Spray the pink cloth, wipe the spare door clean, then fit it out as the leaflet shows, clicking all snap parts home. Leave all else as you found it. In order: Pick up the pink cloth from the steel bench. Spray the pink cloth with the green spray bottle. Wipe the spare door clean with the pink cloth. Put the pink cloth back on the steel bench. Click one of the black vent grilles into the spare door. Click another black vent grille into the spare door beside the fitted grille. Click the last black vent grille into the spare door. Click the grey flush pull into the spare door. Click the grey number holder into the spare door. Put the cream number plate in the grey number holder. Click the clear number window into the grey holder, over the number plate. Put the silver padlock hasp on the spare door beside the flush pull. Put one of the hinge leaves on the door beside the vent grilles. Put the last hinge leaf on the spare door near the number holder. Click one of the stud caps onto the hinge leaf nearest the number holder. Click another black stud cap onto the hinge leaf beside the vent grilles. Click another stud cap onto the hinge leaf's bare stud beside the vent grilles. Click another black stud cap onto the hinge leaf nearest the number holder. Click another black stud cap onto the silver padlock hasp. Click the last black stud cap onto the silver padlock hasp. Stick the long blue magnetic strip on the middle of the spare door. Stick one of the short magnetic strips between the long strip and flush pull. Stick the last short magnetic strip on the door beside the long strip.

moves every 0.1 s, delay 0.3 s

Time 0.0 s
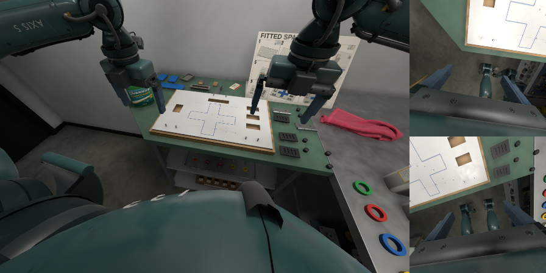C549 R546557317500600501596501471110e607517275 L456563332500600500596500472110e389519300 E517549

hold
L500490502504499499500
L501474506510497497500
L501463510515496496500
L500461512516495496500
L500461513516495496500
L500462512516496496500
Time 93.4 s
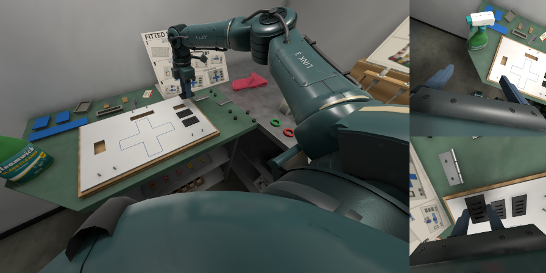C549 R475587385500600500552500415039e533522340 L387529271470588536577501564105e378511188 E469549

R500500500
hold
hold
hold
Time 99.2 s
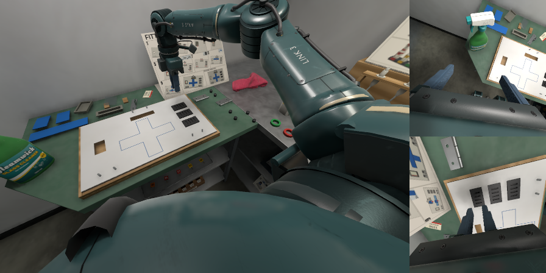C549 R469576382500600500552500415021e530517338 L387529271470588536577500564105e378511188 E469549

B517500552
B520501561
B523501568
B525502574
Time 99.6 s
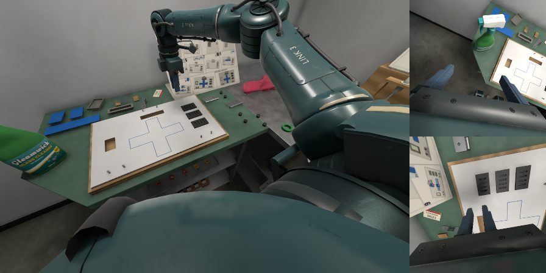C549 R469576382500600500552500415021e530517338 L387529271470588536577501564105e378511187 E469549

B526502577
B526502578
B525501577
B524501575
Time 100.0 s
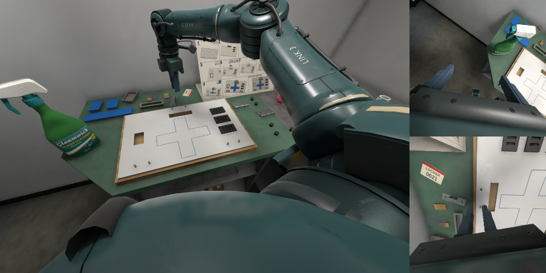C549 R469576382500600500552500415021e530517338 L387529271470588536577500564105e378511187 E469549

B523501569
B521501562
B518501552
B514501542
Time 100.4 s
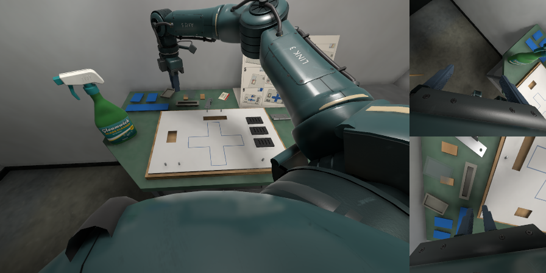C549 R469576382500600500552500415021e530517338 L387529271470588536577500564105e378511187 E469549

B510500531
B506500519
hold
hold
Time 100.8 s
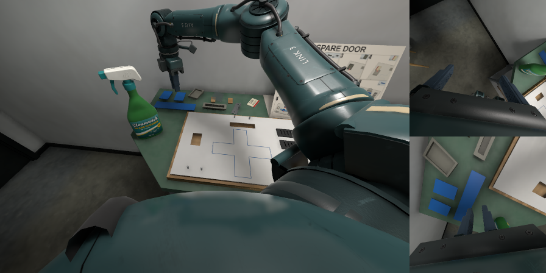C549 R469576382500600500552500415021e530517338 L387529271470588536577500564105e378511187 E469549

hold
hold
hold
R514490501500507500531
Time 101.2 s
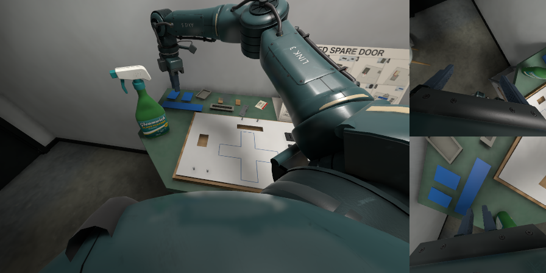C549 R469576382500600500552500415021e530517338 L387529271470588536577500564105e378511187 E469549

R530482502500514500500
R541485503500517500500
R544496503500516500500
R546504504500516500500
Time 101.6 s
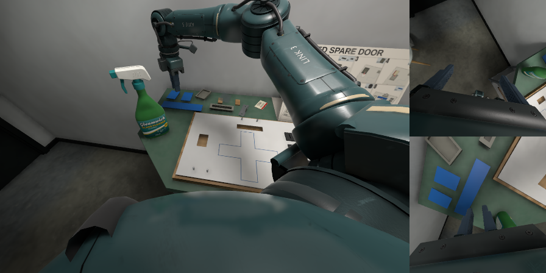C549 R471575382500600500549500413025e532516338 L387529271470588536577500564105e378511187 E469549

R546508504500517500500
R545511503499517500500
R545514503499516499500e535503495
R544516503500516499500e533503494
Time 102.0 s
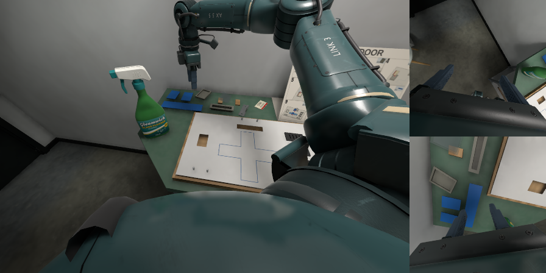C549 R491572384499600501523501403052e554513339 L387529271470588536577500564105e378511187 E469549

R541519503500516500500e531508494
R536527502500517500500e529518496
R528532502500516500500e521520498
R516527501500510499500
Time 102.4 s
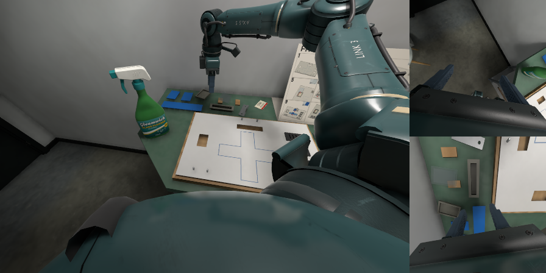C549 R508578385500600500502500400052e565514337 L387529271470588536577500564105e378511187 E469549

R506518500
R500507500
R500503500
hold
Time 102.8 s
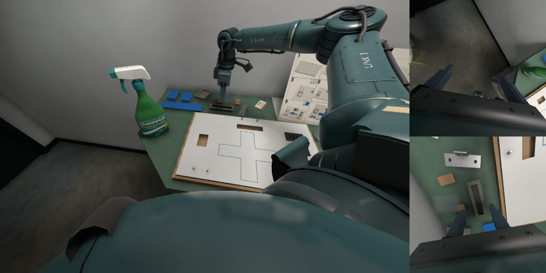C549 R520589386500600500481500402052e574521336 L387529271470588536577501564105e378511187 E469549

hold
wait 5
R500513499
R500525499
R500526499
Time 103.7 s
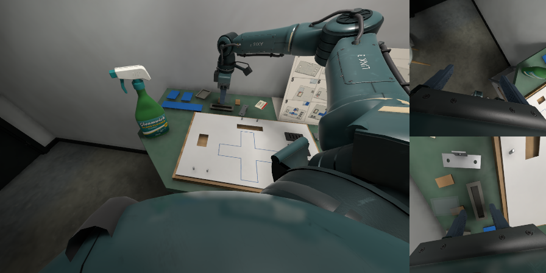C549 R520591386500600500481500402052e574521336 L387529271470588536577500564105e378511188 E469549

R500518499
R500511499
R500507500
hold
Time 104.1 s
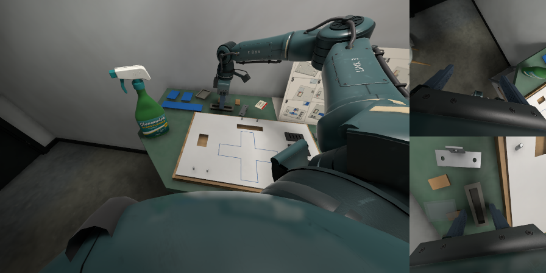C549 R520599386501600500481500402052e573524337 L387529271470588536577501564105e378511187 E469549

hold
R500500500500500501470
hold
hold
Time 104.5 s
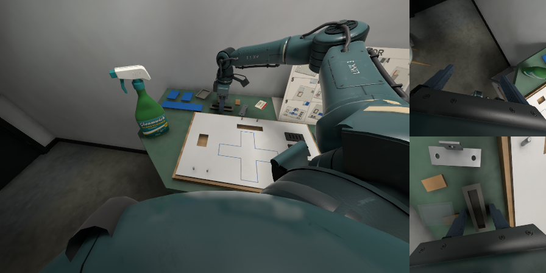C549 R520602386500600500481500402052e573526337 L387529271470588536577500564105e378511187 E469549

hold
hold
hold
hold
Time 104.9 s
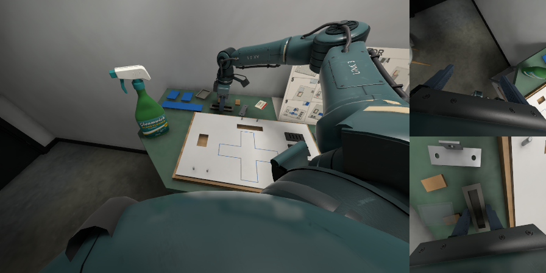C549 R520602386500600500481500402035e573526337 L387529271470588536577500564105e378511187 E469549

hold
R500491500
R501481498
R508470489
R518465479500499499500
R526467469
